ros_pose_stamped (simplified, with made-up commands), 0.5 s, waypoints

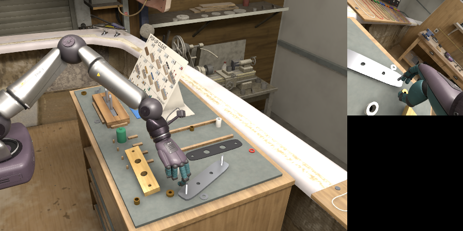R 569 -285 68, 1 -3 -100, 23 -97 4, 29, tips 15 25 124, 23 69 125, 7 69 125, -10 40 66, -21 39 60. Base. Camera 223 -1011 792, 35 78 -52, 91 -41 0
pose: {position: {x: 0.5687, y: -0.2845, z: 0.0681}, orientation: {x: 0.993, y: 0.115, z: 0.002, w: 0.018}}
gripper: {position: 0.0289}
thumb: {thumb_x: 0.0149, thumb_y: 0.0250, thumb_z: 0.1240}
index: {index_x: 0.0234, index_y: 0.0690, index_z: 0.1250}
middle: {middle_x: 0.0066, middle_y: 0.0687, middle_z: 0.1249}
ring: {ring_x: -0.0097, ring_y: 0.0404, ring_z: 0.0657}
little: {little_x: -0.0212, little_y: 0.0393, little_z: 0.0595}
base: {forward: 0.0000, left: 0.0000, turn_left: 0.000}

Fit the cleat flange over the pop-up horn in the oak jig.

pose: {position: {x: 0.5819, y: -0.3157, z: 0.0916}, orientation: {x: 0.981, y: 0.193, z: 0.002, w: 0.017}}
gripper: {position: 0.0288}
index: {index_x: 0.0235, index_y: 0.0697, index_z: 0.1251}
middle: {middle_x: 0.0066, middle_y: 0.0688, middle_z: 0.1249}
ring: {ring_x: -0.0097, ring_y: 0.0406, ring_z: 0.0654}
little: {little_x: -0.0210, little_y: 0.0393, little_z: 0.0595}
base: {forward: 0.0001, left: 0.0003, turn_left: 0.000}
